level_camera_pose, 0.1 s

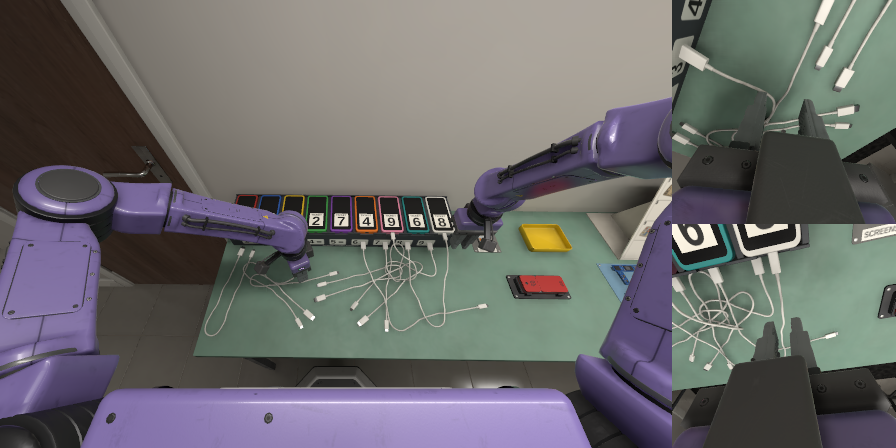R 335 590 350, 0 100 0, 100 0 -2, 18. L -106 675 306, 0 100 0, 44 0 -90, 40. Base. Head 0 55. Camera 1542, 0 82 57, 100 0 0
R584647337500600500600500498018 L474669326500600500544500410040 B500500500 E500500

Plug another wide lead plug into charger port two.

L475669319500600500516500401040
